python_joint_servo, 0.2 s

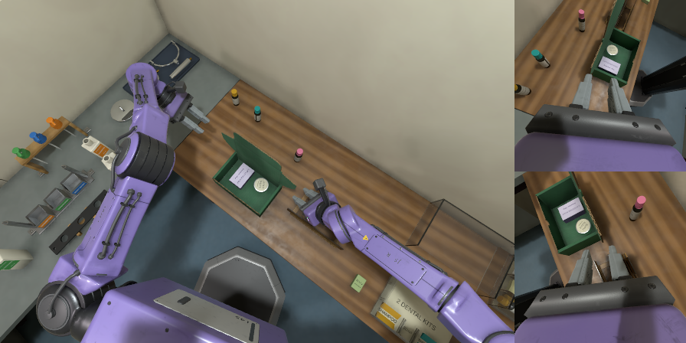R joints 117 53 43 123 73 26 8, 475 -109 167, 33 52 -79, 84 -55 -1, 32. L joints 107 -10 -50 69 131 -127 84, 573 272 220, -6 -72 -69, -100 4 4, 32. Torso joints 816. Base. Camera 274 -57 958, 28 13 -95, 36 -93 -3
right.servo_j([2.037, 0.919, 0.742, 2.149, 1.282, 0.454, 0.146])
right.gripper.move(0.032)
left.servo_j([1.864, -0.166, -0.868, 1.201, 2.292, -2.215, 1.472])
left.gripper.move(0.032)
torso.move(0.816)
base.move(0.000, 0.000, 0.000)

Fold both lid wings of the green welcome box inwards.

right.servo_j([1.960, 0.948, 0.842, 2.028, 1.776, 0.519, -0.566])
left.servo_j([1.738, -0.170, -0.916, 0.976, 2.264, -2.186, 1.427])
